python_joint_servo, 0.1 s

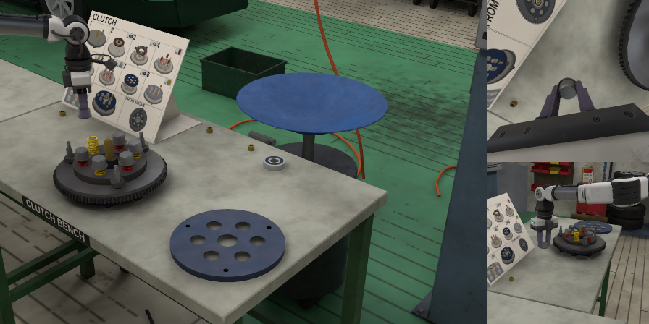R joints -87 88 100 101 -86 -80 5, 645 301 93, 0 0 -100, -33 -94 0, 30. Torso joints 660. Base. Camera 63 -1258 820, 51 71 -48, 82 -57 1
arm.servo_j([-1.517, 1.535, 1.754, 1.763, -1.503, -1.398, 0.085])
arm.gripper.move(0.030)
torso.move(0.660)
base.move(0.000, 0.000, 0.000)

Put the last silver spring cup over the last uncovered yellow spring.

arm.servo_j([-1.532, 1.560, 1.727, 1.924, -1.517, -1.429, -0.057])
arm.gripper.move(0.021)
torso.move(0.658)
